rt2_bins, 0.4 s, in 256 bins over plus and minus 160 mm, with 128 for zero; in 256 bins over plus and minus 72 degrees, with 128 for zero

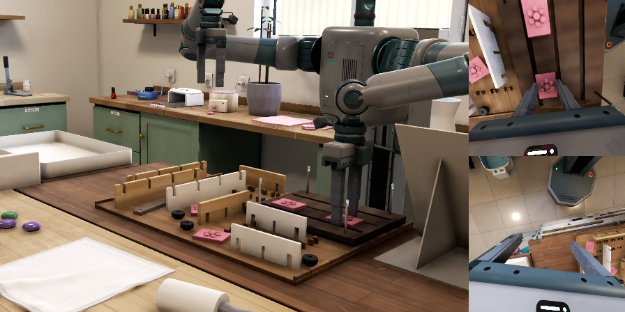R 468 -231 274, 0 0 -100, 0 100 0, 128. L 482 493 44, 0 0 -100, -94 -33 0, 49. Base. Camera 1249 1432 425, -46 -87 -21, -89 46 3

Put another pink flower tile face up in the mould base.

0 128 128 128 128 128 128 0 128 128 128 128 128 128 130 128 128 128
